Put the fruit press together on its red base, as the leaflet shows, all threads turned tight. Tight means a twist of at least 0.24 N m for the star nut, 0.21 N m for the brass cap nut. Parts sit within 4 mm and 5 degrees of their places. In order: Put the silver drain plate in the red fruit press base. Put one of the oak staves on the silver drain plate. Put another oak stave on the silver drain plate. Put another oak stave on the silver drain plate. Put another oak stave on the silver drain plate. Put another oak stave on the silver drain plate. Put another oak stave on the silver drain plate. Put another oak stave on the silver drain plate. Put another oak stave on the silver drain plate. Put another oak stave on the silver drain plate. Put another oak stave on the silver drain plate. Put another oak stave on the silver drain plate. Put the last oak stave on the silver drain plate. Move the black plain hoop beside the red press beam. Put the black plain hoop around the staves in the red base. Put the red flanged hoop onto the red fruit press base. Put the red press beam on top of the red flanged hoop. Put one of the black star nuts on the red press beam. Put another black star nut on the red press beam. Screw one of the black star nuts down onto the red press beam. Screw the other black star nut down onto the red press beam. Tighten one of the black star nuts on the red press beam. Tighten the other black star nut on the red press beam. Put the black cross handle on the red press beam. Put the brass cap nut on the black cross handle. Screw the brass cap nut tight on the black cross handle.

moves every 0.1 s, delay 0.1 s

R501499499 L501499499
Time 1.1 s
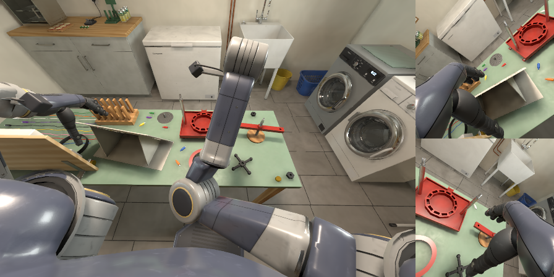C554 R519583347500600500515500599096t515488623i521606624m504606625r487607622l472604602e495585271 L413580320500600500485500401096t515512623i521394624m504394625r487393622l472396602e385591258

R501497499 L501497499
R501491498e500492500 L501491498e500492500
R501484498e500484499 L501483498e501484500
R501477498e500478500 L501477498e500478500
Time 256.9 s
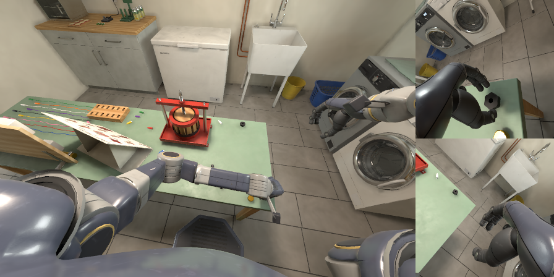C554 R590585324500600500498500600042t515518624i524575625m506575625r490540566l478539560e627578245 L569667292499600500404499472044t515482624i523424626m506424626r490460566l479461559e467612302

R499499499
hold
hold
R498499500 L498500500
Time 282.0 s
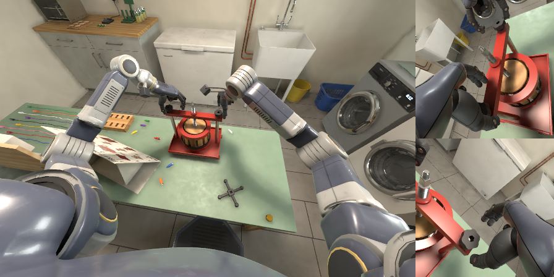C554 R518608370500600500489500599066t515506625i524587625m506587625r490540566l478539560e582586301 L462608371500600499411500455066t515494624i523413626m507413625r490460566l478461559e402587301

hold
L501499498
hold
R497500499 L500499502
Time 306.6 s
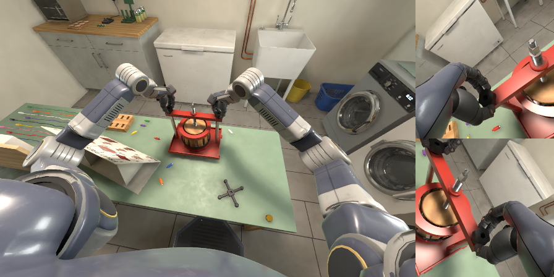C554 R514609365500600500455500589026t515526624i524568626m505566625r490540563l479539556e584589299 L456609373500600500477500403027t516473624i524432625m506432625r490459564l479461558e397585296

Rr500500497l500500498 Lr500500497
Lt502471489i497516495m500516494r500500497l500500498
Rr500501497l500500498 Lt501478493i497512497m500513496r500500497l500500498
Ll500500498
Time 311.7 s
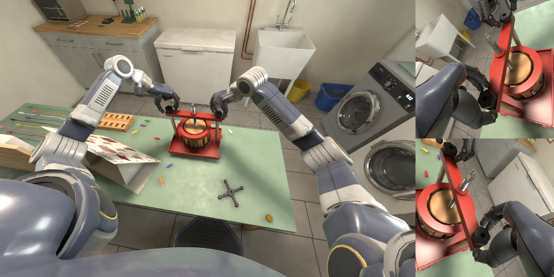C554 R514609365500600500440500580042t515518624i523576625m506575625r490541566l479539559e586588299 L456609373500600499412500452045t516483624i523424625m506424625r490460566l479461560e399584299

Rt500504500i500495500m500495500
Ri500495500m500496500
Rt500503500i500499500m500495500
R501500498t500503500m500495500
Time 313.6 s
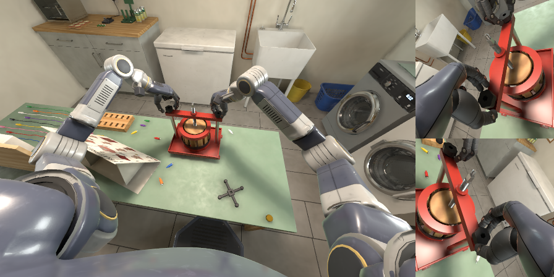C554 R514609365500600500445500584026t514527624i524568625m506566625r490542557l479541552e586587299 L456609373500600499412500452045t516483624i523424625m506424625r490460566l479461560e399584299

R502499499500518500500
R502499499500519500500t509532487m500483493r500501500
R502499500500519500500
R503499499500519500500
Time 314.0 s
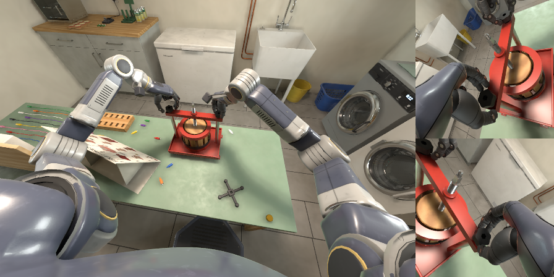C554 R513609365499600500470499595025t509527623i525567625m507567625r490543556l478541551e584588300 L457609373500600499412500452045t516483624i523424625m506424625r490460566l479461560e399584299

R502499499500519500500t513532487e491495506
R502499499500519500500
R502499499500519499500t516532487m498482492
R501499498500519500500
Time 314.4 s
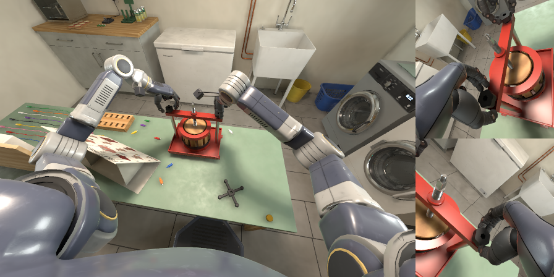C554 R514609365499600501497499600023t508528623i525566625m507565625r490543556l478541551e580587302 L457609373500600499412500452045t516483624i523424625m506424625r490460566l479461560e399584299

R500499498500519500500t517532487i496482494m499485494
R500499498499519500500
R500499499499519500500t519532487i496481494m499486494
R498499498500519500500
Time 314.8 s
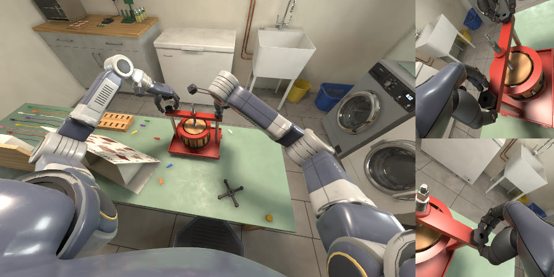C554 R514609365500600500525500597021t509528623i524566625m507562624r490543556l478541551e574586304 L456609373500600499412500452045t516483624i523424625m506424625r490460566l479461560e399584299

R496499499501518500500t518532486i496481493m499492496e483492507
R496499500500511500500e489493505
Rt520531487i496479492m500494497
R494498501i498480493m500498500
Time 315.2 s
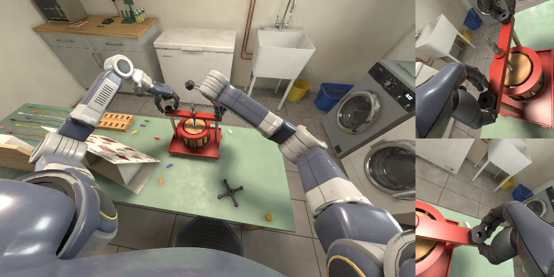C554 R515610365500600500544500590015t510531622i522566625m505556621r490543556l478541551e568584306 L456609373500600500412500452045t516483624i523424625m506424625r490460566l479461560e398584299

hold
hold
hold
Rt519529487m500500499 L497501500
L496501501
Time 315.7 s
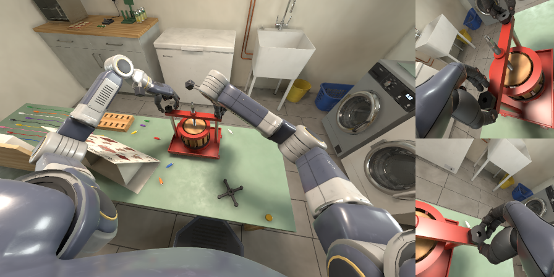C554 R515609365500600500544500590015t510531623i523567625m505556622r490543556l478541551e568584306 L456609373500600500412500452045t516483624i523424625m506424625r490460566l479461560e398584300

L497501502
Ri498479492m500500501 Le499496501
L498500500
hold
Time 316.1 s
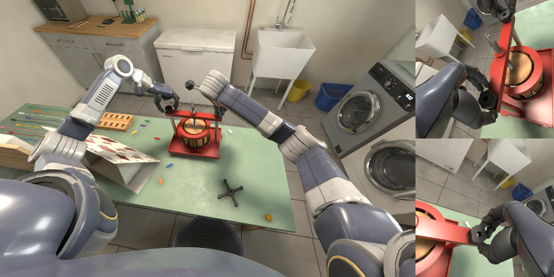C554 R515609365500600500544500590015t511531623i523567625m505556622r490543556l478541551e568584306 L456609374500600500412500452045t516483624i523424625m506424625r490460566l479461560e398583300

Rt515527489i498480493
Rt509513497i499491498
Rt500499500i499500500
Rt501498500i499502500m500502500
Rt502498500i500503500m500504500
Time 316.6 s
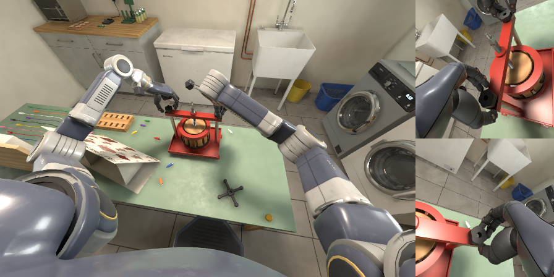C554 R515609365500600500545500589018t508529623i523567625m505556622r490543556l478541551e568584306 L455609374500600500412500452045t516483624i523424625m506424625r490460566l479461560e398583299

Rt503497500i500504500m500505500
Rt505490501i500509500m501515502r500498502l500499502
R496499500t508489501i501508500m501518502r500499504l500499503
Rt507491501i501503500m501518502r500497505
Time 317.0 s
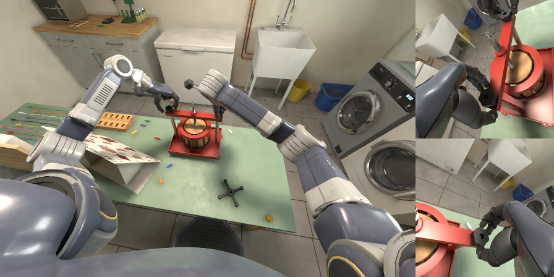C554 R514609365500600500544500590035t511521623i523575625m506568624r490542558l478541552e568584306 L456609374500600499412500452045t516483624i523424625m506424625r490460566l479461560e398583299

Rt503497501m501507501r500499506l501499505
Rt500501501i500499500m500499501
Rt499502500r500501503l501499504
Rr500500502l500500502
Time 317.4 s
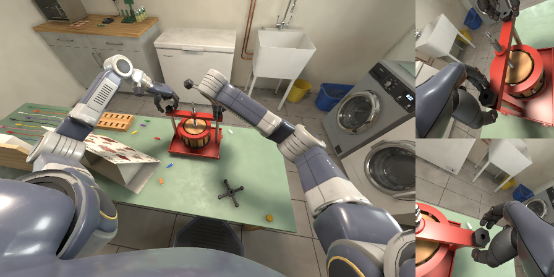C554 R514609365500600500544500590046t515516625i524576625m506578625r490540564l479539558e568584306 L456609374500600499412500452045t516483624i523424625m506424625r490460566l479461560e398583299

hold
hold
R501500498500494500500
R501500498500485500500
R501499499500475500500
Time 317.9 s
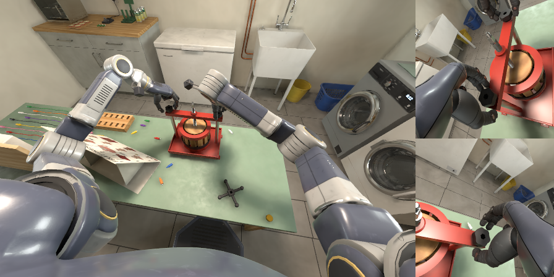C554 R514609365500600500541500591044t515517624i524576625m506576626r490540566l478539559e569584306 L456609374500600499412500452045t516483624i523424625m506424625r490460566l479461560e399583299

R501499499500468500500
R501499498501464500500e527505489
R501499498501463501500
R501499499500464501500
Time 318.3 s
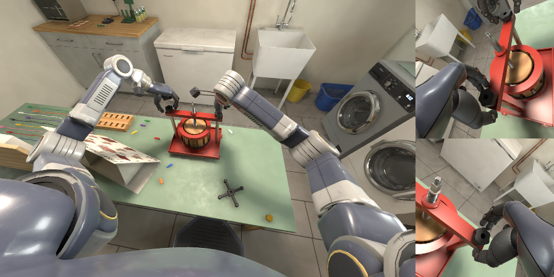C554 R513609365501600500496500600044t515517624i524576625m506576626r490540566l478539559e579587302 L456609374500600499412500452045t516483624i523424625m506424625r490460566l479461560e398583299

R501499499500465501500
R501499499500471500500
R501500499500479500500t500501500i500498500m500498500e506498498
R500500498500488500500t500505500i500495500m500495500
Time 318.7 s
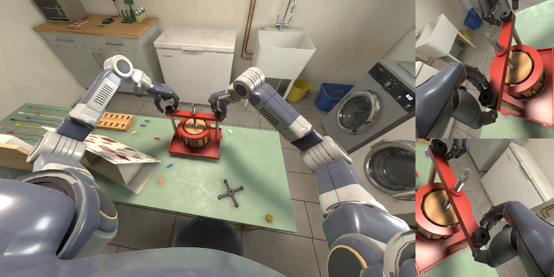C554 R513609365500600500448500586044t515517624i524576625m506576626r490540566l478539559e585588299 L456610374500600499412500452045t516483624i523424625m506424625r490460566l479461560e398583299

R501499498500495500500i500495500m500495500
Rt500504500i500495500m500495500
Rt500504500i500495500m500495500
Rt500504500i500495500m500495500
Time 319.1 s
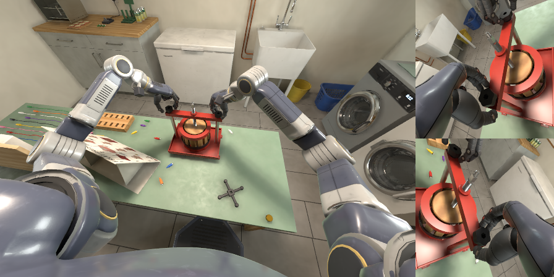C554 R513609365500600500439500579034t515522624i524571625m506571626r490540566l478539559e586587299 L456610374500600499412500452045t516483624i523424625m506424625r490460566l479461560e398583299

Rt500504500i500501500m500499500
Rt500501500i500498500m500498499
Rt501515497i499491498m500492497r500500499l500500499
Rt502527491i498484495m500485494r500500497l501500497
Rt503533487i497481494m499482492
Rr500500497l501501497
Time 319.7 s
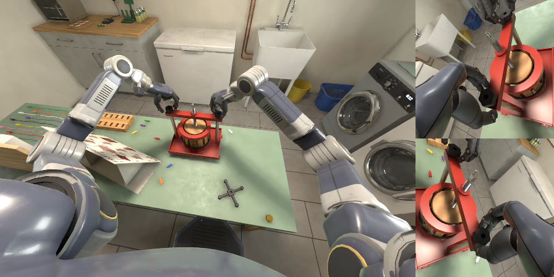C554 R513609365500600500439500579027t515526624i524568625m506568625r490540564l479539557e586587299 L456610374500600499412500452045t516483624i523424625m506424625r490460566l479461560e398583299

Rt504533487i498481494m499482493r500500497
Rt505533487i498480494l500500498
Rt505532487i498481494r500500497l500500498
Rt504524492i498485496m500486495l500500498
Rt504523493r500501497l500501498
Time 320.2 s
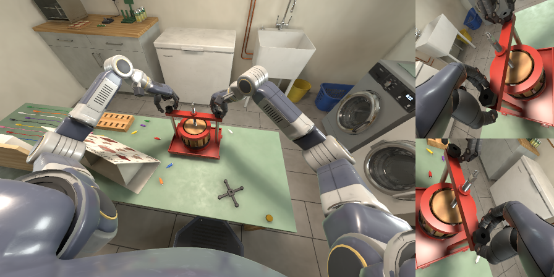C554 R513609365500600500439500579026t514527624i524568625m505567625r490540560l479540554e586587299 L456610374500600499412500452045t516483624i523424625m506424625r490460566l479461560e398583299

Rl500501498
hold
R501500498500506501500t503526491i497484495r500501499l500501499
R501500498500514501500t504530489i497483495m500484494
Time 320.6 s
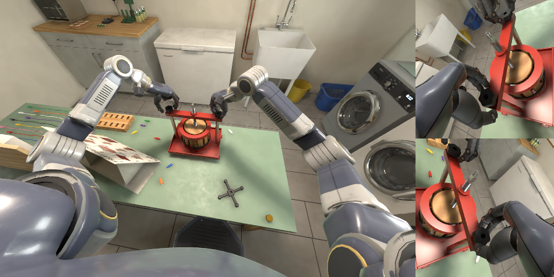C554 R513609365500600500439500579027t515526624i525568626m505567625r490541557l478541552e586587299 L456610373500600499412500452045t516483624i523424625m506424625r490460566l479461560e398583299

R501499499500517500500t505533487i497481494m500483493r500501499
R501500499500518500500t506533487m500482493r499501499
R501499499501519500500
R502499500500519500500t509533487r500501499e493496505
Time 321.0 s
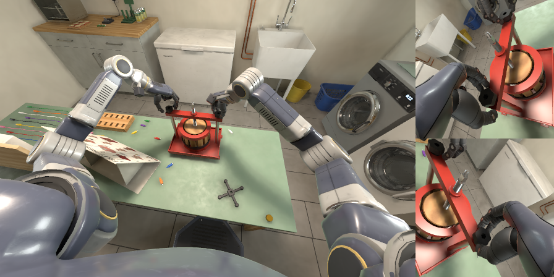C554 R513609365499600500459500591025t512527624i526566625m506568625r490542556l478542551e585588299 L456610374500600499412500452045t516483624i523424625m506424625r490460566l479461560e398583299

R502499500500519500500
R503499500500519499500t513533487m500481492
R503499500500519499500t516533486i495484494
R503499500500520500500
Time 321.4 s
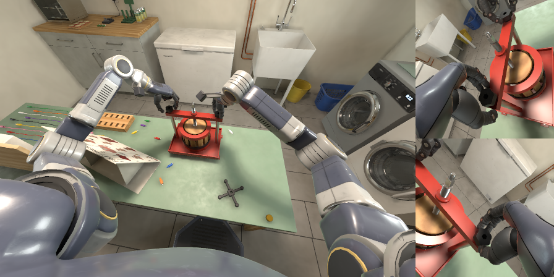C554 R513609365499600500485500599024t507527623i526564625m506568626r490543556l478542551e581587301 L456610374500600499412500452045t516483624i523424625m506424625r490460566l479461560e399583299

R504499499500520500500t519534486
R504499499500520500500e487494507
R504499499500515499500t520534486
Rt521534486m497479491
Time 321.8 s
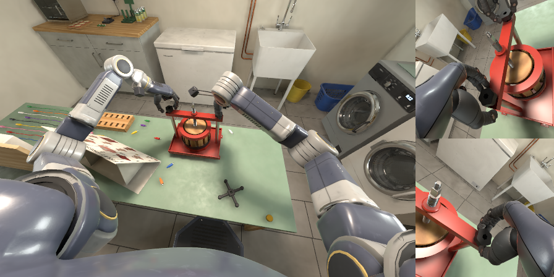C554 R513609365499600501512499599024t506527623i526564625m508569626r490543556l478542551e576586303 L456610374500600499412500452045t516483624i523424625m506424625r490460566l479461560e399583299

Rt522535485
hold
Rt517532488m499481492
Rt510515497i498493498m500491497
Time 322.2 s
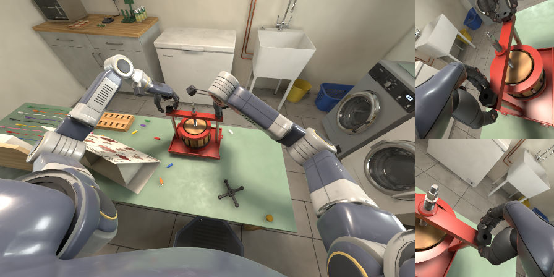C554 R513609365500600501516499599024t507527623i526564625m506569626r490543556l478542551e575585304 L456609374500600499412500452045t516483624i523424625m506424625r490460566l479461560e399583299

Rt499500500i500501500m501500500
R505500499t500498500i500502500m500502500
R505500499499502500500t500497500i499503500m500503500
Rt500497500i500503500m500504500
Rt503491500i499509500m500508500r500499502l500499501
